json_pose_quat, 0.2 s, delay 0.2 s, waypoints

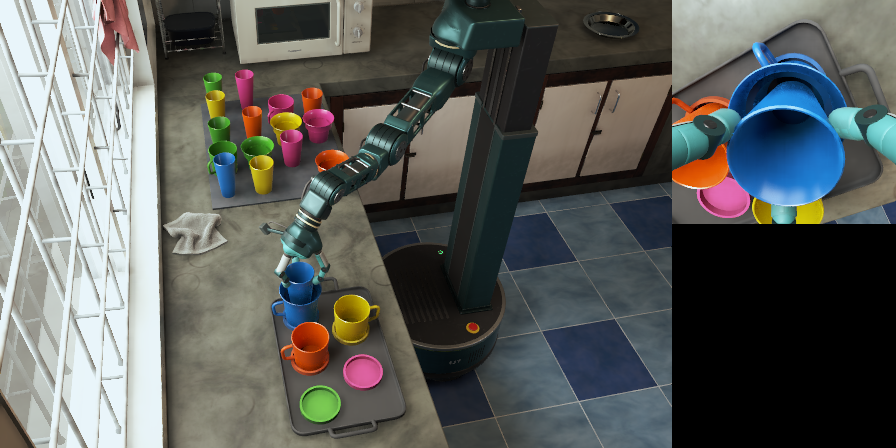R 581 469 173, 7 4 -100, -84 -54 -9, 65, tips 0 -40 152, 36 21 152, -35 20 152. Base. Camera 717 1535 1375, -15 -71 -69, -98 19 1
{"arm": {"position": [0.581, 0.469, 0.173], "rotation": [0.037, -0.876, 0.481, -0.022], "gripper": 0.065, "thumb": [0.000, -0.040, 0.152], "index": [0.036, 0.021, 0.152], "middle": [-0.035, 0.020, 0.152]}, "base": [0.000, 0.000, 0.000]}

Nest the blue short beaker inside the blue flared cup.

{"arm": {"position": [0.581, 0.469, 0.151], "rotation": [0.042, -0.876, 0.481, -0.021], "gripper": 0.050, "thumb": [0.000, -0.032, 0.150], "index": [0.025, 0.013, 0.149], "middle": [-0.024, 0.014, 0.149]}, "base": [0.000, 0.000, -0.001]}
